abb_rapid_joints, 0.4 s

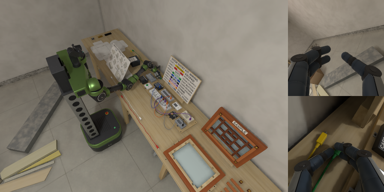R joints -17 58 48 -20 -67 138, 843 -124 19, 27 -65 -71, -75 -60 27, 5, tips 0 -13 145, 12 5 146, -12 13 147. L joints 80 23 126 -21 -102 73, 14 767 137, -77 59 -25, 55 42 -72, 22, tips 0 20 145, 12 -20 147, -12 -19 147. Torso joints 379. Base. Camera -29 -1162 1360, 33 52 -79, 85 -53 0
T_ROB_R: MoveAbsJ [-17.0,58.2,48.4,-19.7,-66.6,138.2], vmax, fine, tool0;
T_ROB_R: g_MoveTo 4.6;
T_ROB_R: Set_thumb [0.0,-13.0,144.9];
T_ROB_R: Set_index [11.5,4.7,145.8];
T_ROB_R: Set_middle [-11.5,12.6,146.5];
T_ROB_L: MoveAbsJ [80.5,22.7,126.5,-20.9,-102.4,72.6], vmax, fine, tool0;
T_ROB_L: g_MoveTo 22.2;
T_ROB_L: Set_thumb [0.0,20.1,145.3];
T_ROB_L: Set_index [11.5,-19.6,146.6];
T_ROB_L: Set_middle [-11.5,-18.9,146.6];
Set_torso [378.7];
Set_base [0.0,0.0,0.0];

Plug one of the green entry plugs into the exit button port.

T_ROB_R: MoveAbsJ [-16.9,58.1,48.3,-19.6,-66.5,138.2], vmax, fine, tool0;
T_ROB_R: g_MoveTo 0.0;
T_ROB_R: Set_thumb [0.0,10.3,132.6];
T_ROB_R: Set_index [11.5,-10.6,136.7];
T_ROB_R: Set_middle [-11.5,-10.0,135.3];
T_ROB_L: MoveAbsJ [80.4,22.8,126.5,-20.9,-102.4,72.6], vmax, fine, tool0;
T_ROB_L: g_MoveTo 22.1;
T_ROB_L: Set_thumb [0.0,19.5,145.4];
T_ROB_L: Set_index [11.5,-20.1,147.0];
T_ROB_L: Set_middle [-11.5,-19.5,146.7];
Set_base [0.0,-0.2,0.0];
